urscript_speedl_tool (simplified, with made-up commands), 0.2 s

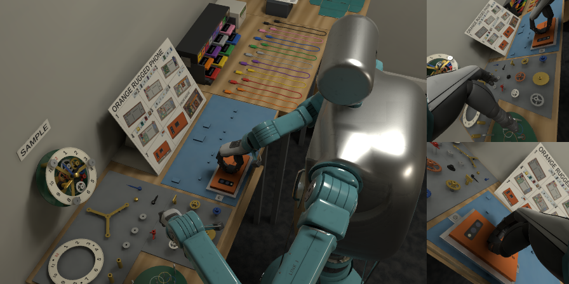R 44 1214 1002, -2 100 -1, -93 -1 36, 19, tips 14 29 124, 21 63 125, 4 64 125. L -110 1103 668, 0 100 0, 50 0 -87, 96, tips 15 12 123, 21 -106 124, 4 -106 125. Base. Camera 1253, -1 73 68, 100 1 0

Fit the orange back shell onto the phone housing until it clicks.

right: speedl(in_tool([0.000, -0.003, -0.034, 0.00, 0.00, 0.00]), a=5)
right: rq_move(244)
right: set_thumb([0.000, 0.000, 0.000])
right: set_index([0.000, 0.000, 0.000])
right: set_middle([0.000, 0.000, 0.000])
left: speedl(in_tool([0.000, 0.000, 0.000, 0.00, 0.00, 0.00]), a=5)
left: rq_move(0)
left: set_thumb([0.000, 0.000, 0.000])
left: set_index([0.000, 0.000, 0.000])
left: set_middle([0.000, 0.000, 0.000])
set_base([0.000, 0.000, 0.00])
